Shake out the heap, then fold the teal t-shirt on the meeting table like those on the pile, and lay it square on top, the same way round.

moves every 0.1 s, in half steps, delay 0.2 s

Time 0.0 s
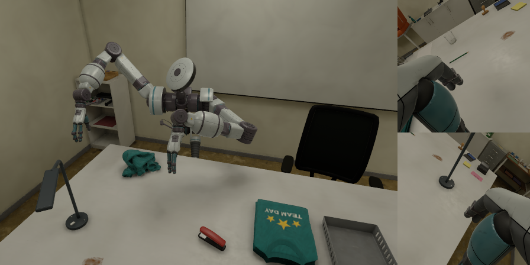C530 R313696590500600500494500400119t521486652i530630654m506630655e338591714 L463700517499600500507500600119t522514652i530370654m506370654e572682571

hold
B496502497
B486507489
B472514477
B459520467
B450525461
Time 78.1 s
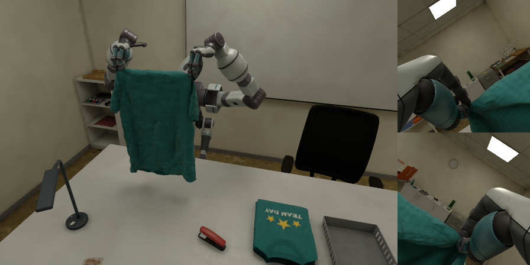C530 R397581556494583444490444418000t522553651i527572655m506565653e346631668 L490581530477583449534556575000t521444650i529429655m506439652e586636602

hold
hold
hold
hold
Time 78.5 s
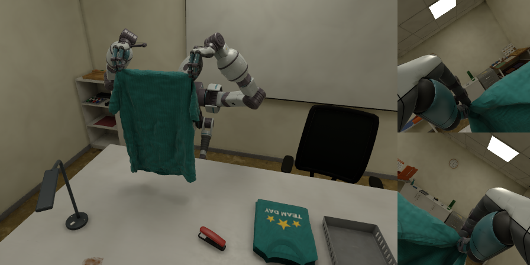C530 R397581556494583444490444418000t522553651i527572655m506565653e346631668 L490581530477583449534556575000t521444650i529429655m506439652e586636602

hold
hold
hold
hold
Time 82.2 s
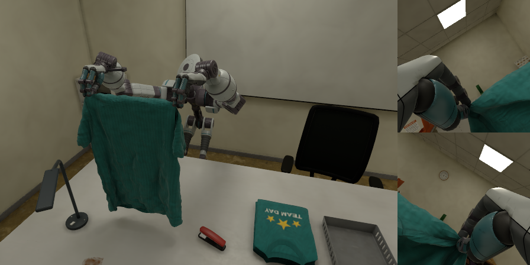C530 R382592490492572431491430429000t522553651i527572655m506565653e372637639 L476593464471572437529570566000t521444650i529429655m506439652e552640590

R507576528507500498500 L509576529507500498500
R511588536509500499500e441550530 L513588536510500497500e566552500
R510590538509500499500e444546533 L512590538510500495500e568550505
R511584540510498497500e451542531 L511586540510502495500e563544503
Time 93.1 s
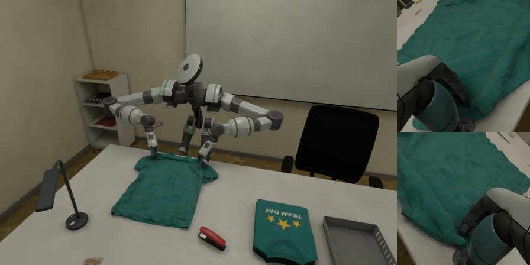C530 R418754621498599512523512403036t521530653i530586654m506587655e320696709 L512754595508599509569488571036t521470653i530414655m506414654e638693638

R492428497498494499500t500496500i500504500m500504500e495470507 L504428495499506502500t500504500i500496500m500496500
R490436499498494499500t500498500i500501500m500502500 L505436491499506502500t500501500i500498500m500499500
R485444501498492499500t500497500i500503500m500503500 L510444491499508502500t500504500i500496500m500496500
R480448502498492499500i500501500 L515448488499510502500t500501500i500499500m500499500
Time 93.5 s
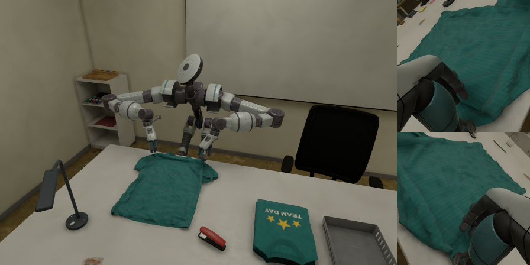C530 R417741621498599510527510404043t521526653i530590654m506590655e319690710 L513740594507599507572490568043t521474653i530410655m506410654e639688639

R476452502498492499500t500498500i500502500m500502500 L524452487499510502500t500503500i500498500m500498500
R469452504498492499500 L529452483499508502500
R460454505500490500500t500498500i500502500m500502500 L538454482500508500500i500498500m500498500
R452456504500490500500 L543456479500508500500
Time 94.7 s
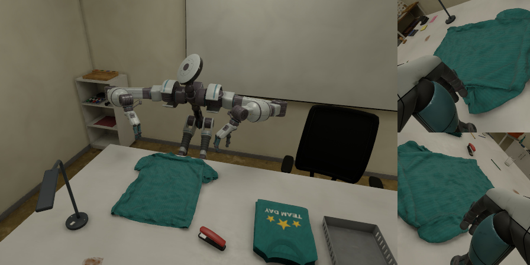C530 R385714624498600506546506411053t522521653i530595654m506595655e317679740 L543713580505600504585494553053t521479653i530405655m506405655e650677660

R424490511498494499500 L576488470t500501500
R442494509500496500500 L557494476498504499500
R469498504 L531500485
R487500500
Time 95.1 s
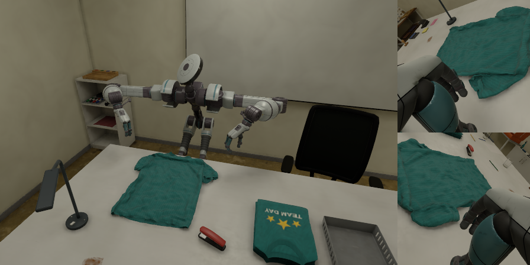C530 R370711626498600504550504413055t521520653i530596654m506596655e317677748 L558711574504600503587495549055t521480653i530404655m506404655e652674666

L500500500
hold
hold
L500500500
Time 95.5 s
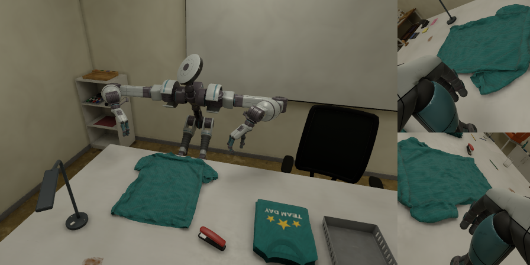C530 R367711626498600505550505414055t521520653i530596654m506596655e318677750 L560711573504600502588495548055t521480653i530404655m506404655e653674667

B501499501
B502495505
B503489511
B505482517
B507477523
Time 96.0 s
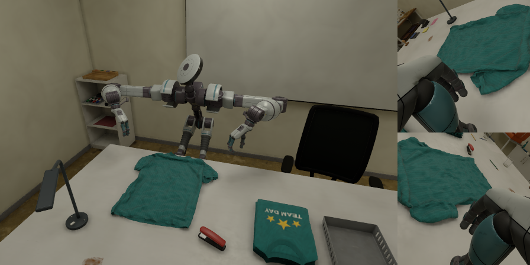C530 R368711625498600505551505414055t521520653i530596654m506596655e315677747 L561711573504600502587495549055t521480653i530404655m506404655e652674670

B509473527
B511469531
B512466534
B512464537
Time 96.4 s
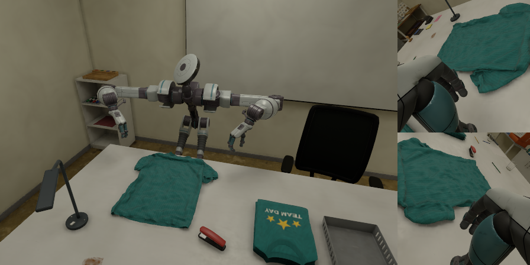C530 R365711618498600505556505417055t521520653i530596654m506596655e308677738 L561711577504600502584495554055t521480653i530404655m506404655e647674678

B513463538
B513463537
B512464536
B511465535
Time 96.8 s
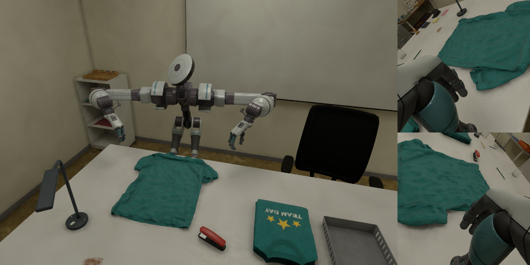C530 R363711604497600504564505423055t521520653i530596654m506596655e293677717 L562711584504600503578495562055t521480653i530404655m506404655e637674693

B511468532
B510472528
B508477523
B506482518
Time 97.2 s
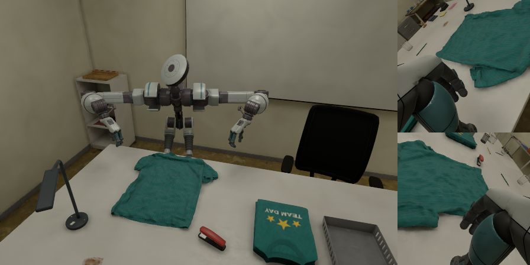C530 R362711591497600504571505430055t521520653i530596654m506596655e282677696 L562711591503600503572495570055t521480653i530404655m506404655e626674706

B504488513
B502494507
hold
hold
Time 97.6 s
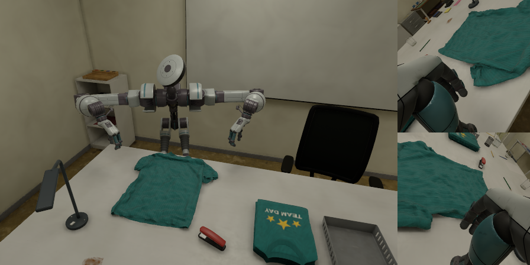C530 R362711583497600504575505434055t521520653i530596654m506596655e276677684 L562711594503600504568495574055t521480653i530404655m506404655e620674713

hold
hold
hold
R500504489 L478502503500504500500
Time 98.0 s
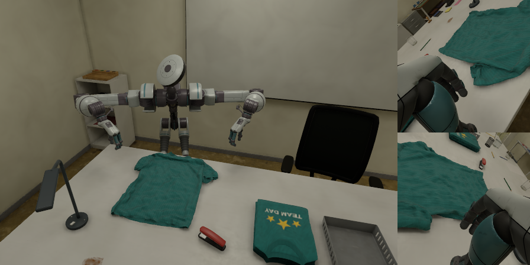C530 R363711582496600504575505434055t521520653i530596654m506596655e276677683 L563711594503600503567495574055t521480653i530404655m506404655e619674714

R500506475 L453506507500510500500
R498510457500502500500 L425508509500516500500
R498514446 L403510510499522502500
R497516442498504499500 L394512511499524502500
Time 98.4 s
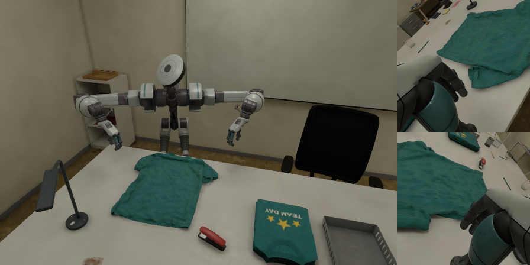C530 R363711580497600504575505434055t521520653i530596654m506596655e276677681 L558711595503600503570495572055t521480653i530404655m506404655e619674712

R499516442 L392514513499524502500
R499514442498504499500 L393512513501522503500
R497514442 L393512515501522503500
R497516442498502499500 L393512513499524502500e487520423
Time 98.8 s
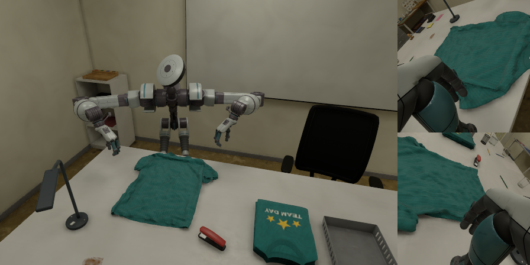C530 R363714569497600504574505433055t521520653i530596654m506596655e278680672 L537714597503600502580496560055t521480653i530404655m506404655e619678702

R497516442498502499500 L393512513499524502500
R497516442496504499500 L393510513499522502500
R499514442e517508459 L393512515501522503500
R499514442497504501500e516504461 L393510513499524502500
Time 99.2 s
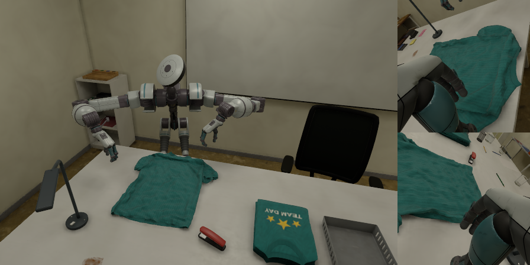C530 R362718557498600504573504432055t521520653i530596654m506596655e281683663 L515716600503600502589496546055t521480653i530404655m506404655e617683686

R499514442 L393512513499524502500
R497516442498502499500 L393512513499522502500e456526402
R497516444498502499500 L391512514501522503500e449522399
R497516444498504499500 L392510513499524502500
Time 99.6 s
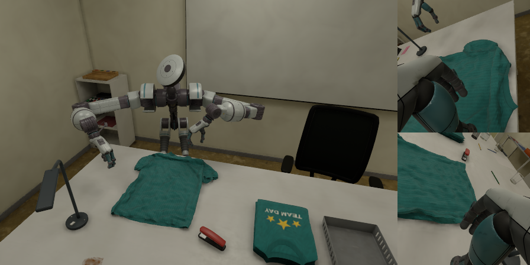C530 R362720544498600503571503430055t521520653i530596654m506596655e285685654 L493718603503600501595497530055t521480653i530404655m506404655e610690665

R499514442 L393512513499524502500
R499516442498504499500 L393510513499522502500
R499516442 L393512513501522503500e423520407
R497516442496502501500 L393512515499524502500e418516409
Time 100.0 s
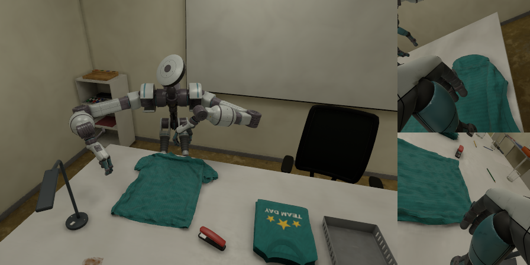C530 R362724532499600503570503428055t521520653i530596654m506596655e290687646 L470721606502600501599498514055t521480653i530404655m506404655e598695644

R497514442496502501500 L393510513499524502500e412516414
R498514444498504499500 L393512515499522502500e406516418
R499512442498504499500e525500464 L393512513499522502500
R497516442 L393512513499524504500
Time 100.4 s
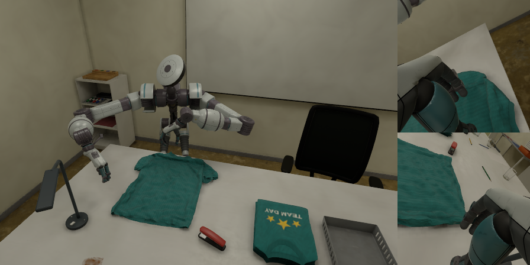C530 R361727520499600501569501427055t521520653i530596654m506596655e295690637 L448723609502600500600498497055t521480653i530404655m506404655e580698624

R498514444497502501500 L398510513499522504500
R499512455498502499500 L415508512499518502500
R499506468 L439506510499514502500
R500502483497502501500 L468502506
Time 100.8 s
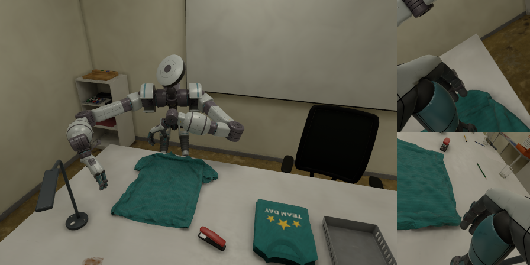C530 R361730508500600501567501426055t521520653i530596654m506596655e301691629 L426725611501600500598499481055t521480653i530404655m506404655e559702609

L490500503
hold
hold
hold
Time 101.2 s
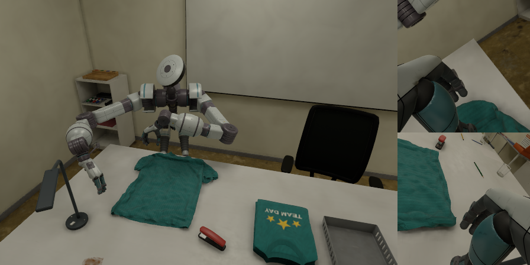C530 R361731504500600500566500425055t521520653i530596654m506596655e304691626 L418726613500600500597499475055t521480653i530404655m506404655e550703604

hold
L501500498
L501502498
hold
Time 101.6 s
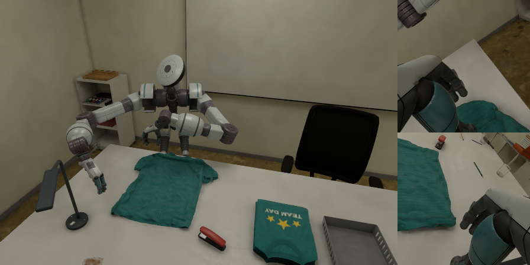C530 R361731504500600500566500425055t521520653i530596654m506596655e304691626 L418726612500600500597500475055t521480653i530404655m506404655e551703605

hold
hold
R512502491500496500500 L490504503500502500500
R525506483500494500500 L479510505500504500500
R542514472500490500500 L466522507500508500500e466506488
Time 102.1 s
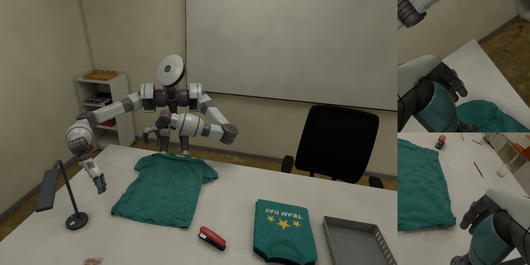C530 R361731504500600500566500425055t521520653i530596654m506596655e304691626 L418726612500600500597500475055t521480653i530404655m506404655e551703605

R546520465500486500500m500499500 L459530507500510500500
R549524464500484500500t500501500i500499500 L459534509500510500500
R546528467500484500500 L462536510500510500500
R542528470500484500500t500504500i500498500m500499500 L468540508500510500500
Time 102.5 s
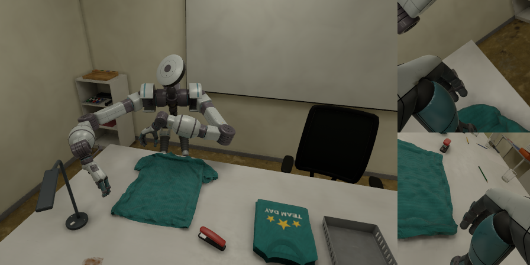C530 R370734498500600500573500431055t521520653i530596654m506596655e313693617 L411731614500600500595500469055t521480653i530404655m506404655e542706602

R537530473500484500500t500501500i500499500 L470542506500512500500
R531534477498486499500 L475544506500510500500
R526538480498486499500 L479546505500510500500
R522542480500488500500e533508478 L484550503499508502500
